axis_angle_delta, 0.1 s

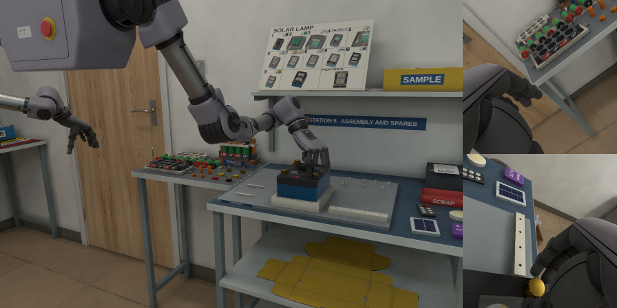R 463 -488 129, 0 0 -100, -43 -90 0, 26, tips 15 27 124, 22 67 125, 5 68 125, -12 42 60, -27 38 54. L 275 360 178, 0 0 -100, -100 0 0, 96, tips 15 12 123, 26 -105 124, 5 -106 125, -16 -106 122, -40 -102 103. Base. Camera -596 -771 451, 85 47 -23, 48 -88 -3

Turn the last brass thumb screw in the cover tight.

right position: -0.2 0.0 -0.1; rotation: 0.00 0.00 1.00 25.8; gripper: 2.6; thumb: 0.0 0.0 0.0; index: 0.0 0.0 0.0; middle: 0.0 0.0 0.0; ring: 0.0 -0.1 0.5; little: 0.0 -0.1 0.4
left position: 0.0 0.0 0.0; thumb: 0.0 0.0 0.0
base: 0.0 0.0 0.0
